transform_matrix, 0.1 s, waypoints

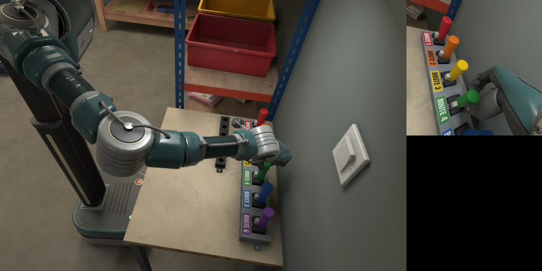R 680 -208 133, 1 2 -100, 78 63 2, 24, tips 15 25 124, 24 64 126, 6 65 125, -10 43 56, -22 42 51. Base. Camera 442 -678 786, 4 66 -75, 100 2 7
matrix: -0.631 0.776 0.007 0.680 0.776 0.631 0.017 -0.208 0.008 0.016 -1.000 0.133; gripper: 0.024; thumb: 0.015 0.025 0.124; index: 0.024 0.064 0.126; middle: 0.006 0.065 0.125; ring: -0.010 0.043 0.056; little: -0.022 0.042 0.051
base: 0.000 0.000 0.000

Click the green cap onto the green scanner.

matrix: -0.631 0.776 -0.003 0.680 0.776 0.631 0.007 -0.208 0.008 0.002 -1.000 0.130; gripper: 0.010; thumb: 0.017 0.044 0.119; index: 0.022 0.054 0.123; middle: 0.006 0.057 0.122
